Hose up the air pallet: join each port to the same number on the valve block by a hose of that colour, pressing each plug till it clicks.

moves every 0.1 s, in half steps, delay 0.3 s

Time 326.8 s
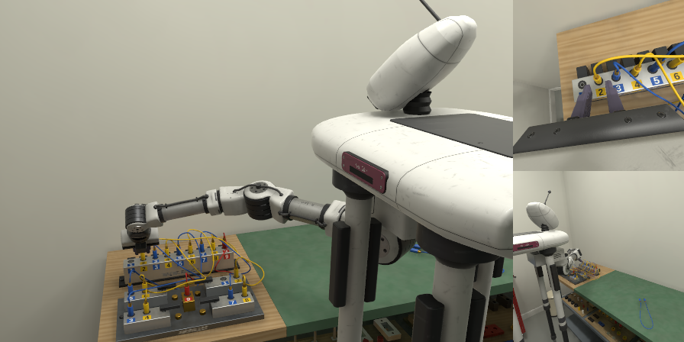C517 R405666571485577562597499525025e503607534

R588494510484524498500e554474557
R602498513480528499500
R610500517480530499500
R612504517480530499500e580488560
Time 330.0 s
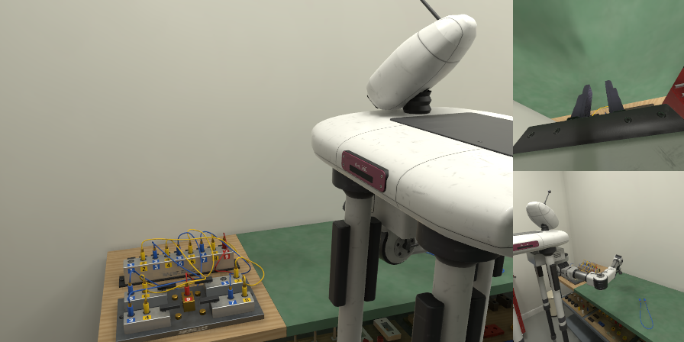C517 R580667594462592493516500401025e654624524

R604512513500528518500e518528439
R604510515502528516500
R604510515502528516500
R604512513502528518500
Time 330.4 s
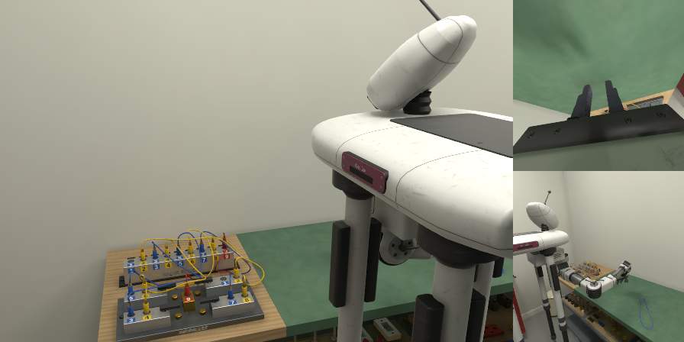C517 R602670597448585502495500400025e659630510

R604512513504528518500e503524468
R604512513504528518500e501520472
R604512513506528516500e499518478
R604514515506528516500e498518486
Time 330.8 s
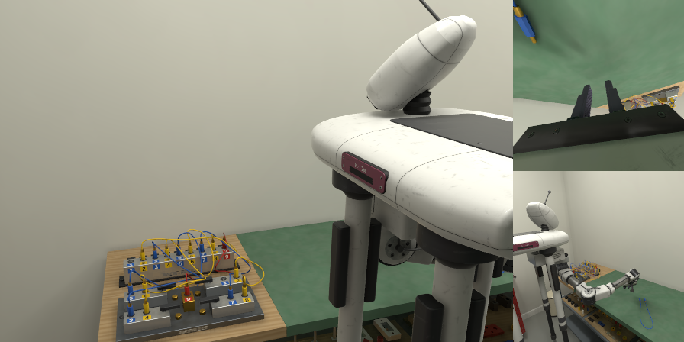C517 R622672600440579514477500403025e660636503

R601516517506528516500e496516496
R589522520506524512500e494514508
R563526522506516508500
R529534523504510504500
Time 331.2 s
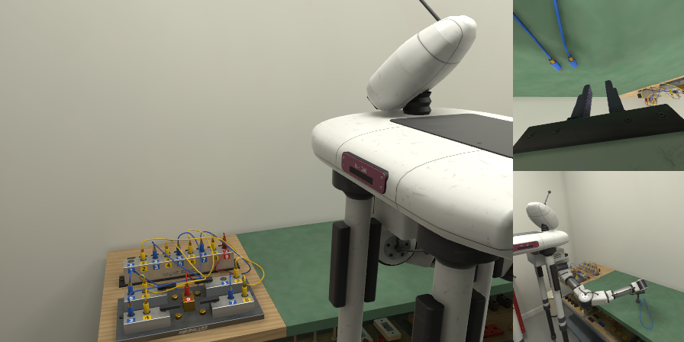C517 R645674603435569531457499410025e660640499

R503532520
R490524514
R490514508
hold
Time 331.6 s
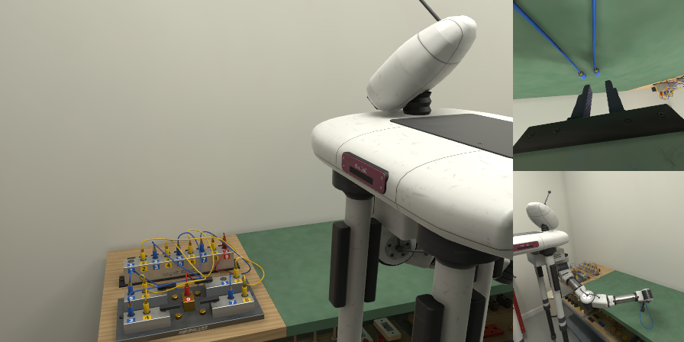C517 R656681608435564540447500415025e658643502

hold
hold
R488502508
R474506517
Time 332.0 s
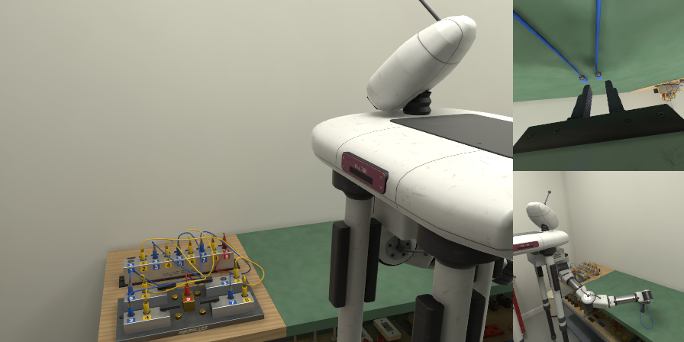C517 R655683610435564540447500415025e657645503

R461512523
R455518527
R461526525e492508512
R470530517
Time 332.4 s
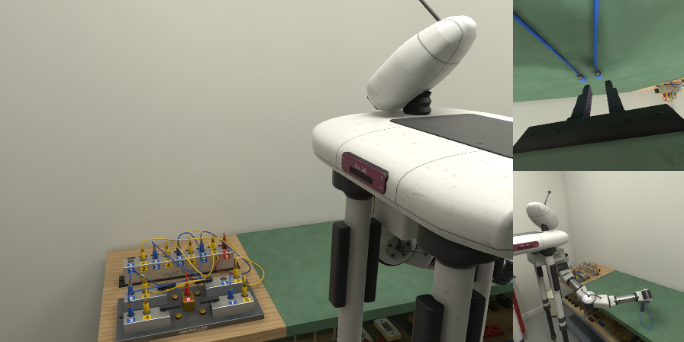C517 R650684613435564540447500415025e656646505

R482526508
R492520504
R498514502
R498508502
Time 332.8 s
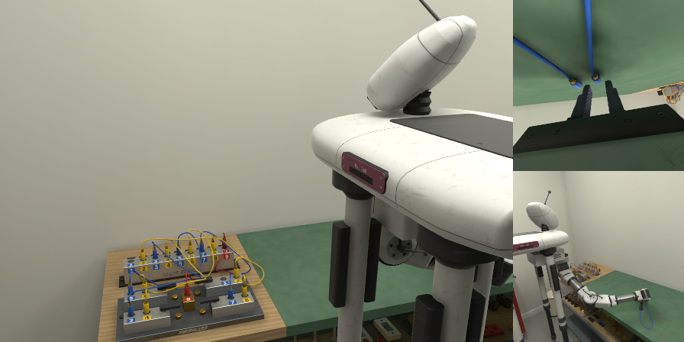C517 R643690616435564540447500415025e655648507

hold
R500502500
R500500500500502500474
R500500500
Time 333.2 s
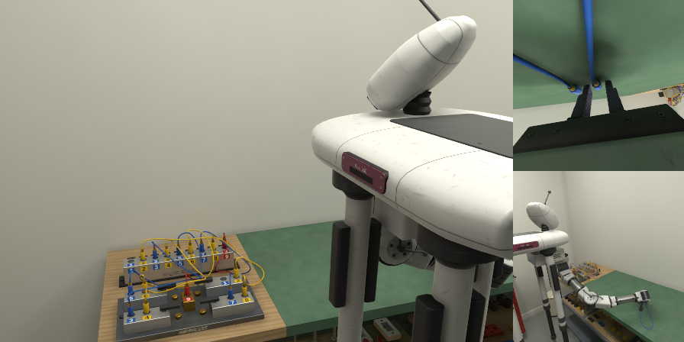C517 R642692617435564540447500415025e654649507

R500500500500500500500
hold
hold
hold
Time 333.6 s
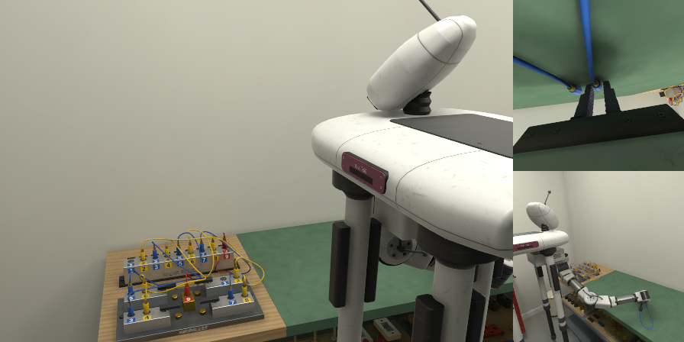C517 R642692617435564541447500415013e654649507

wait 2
R498484498
R496466498
R492442498498494496500
R486426496496488494500
R474420493494480488500e516438516
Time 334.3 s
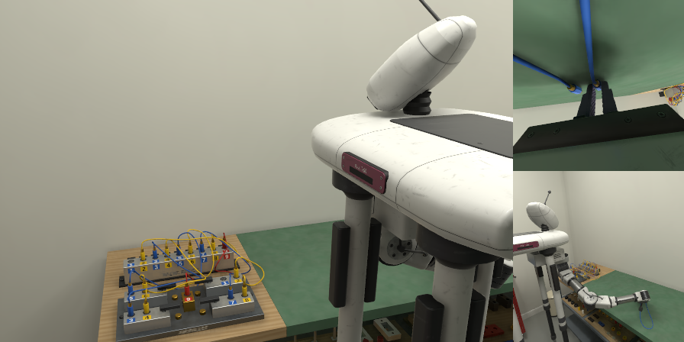C517 R642690617435564541447500415012e654648506

R460422487492474484500
R443434482491470480500
R431450478491470480500
R423466474493470480500
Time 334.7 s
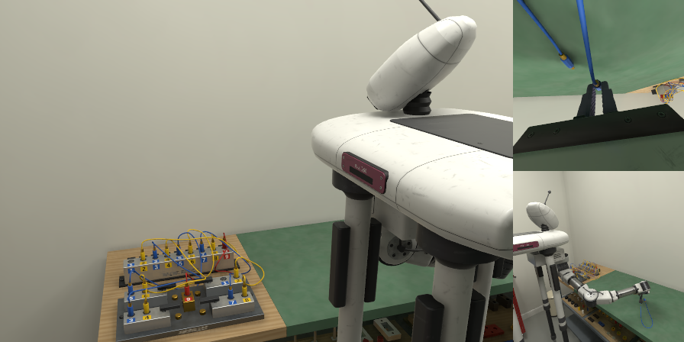C517 R639677616436569533454500411012e657640508

R419478472493470480500e500464516
R415490470495472480500e499468520
R415496470497472480500e495474524
R415498472497470480500e493474524
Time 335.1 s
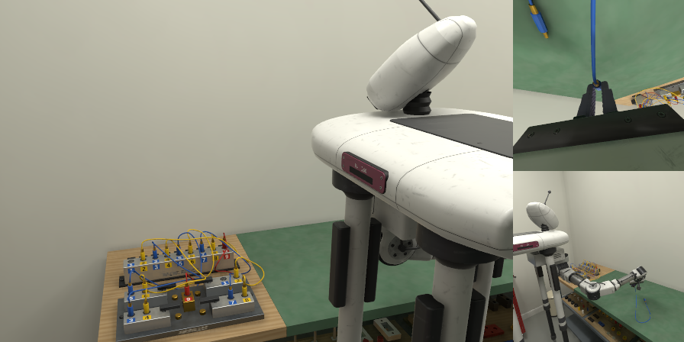C517 R625665611442580515475500403012e658630512

R415500472499470478500e489472532
R415500470501470478500e487470534
R415498470501470478500
R413498470501472480500
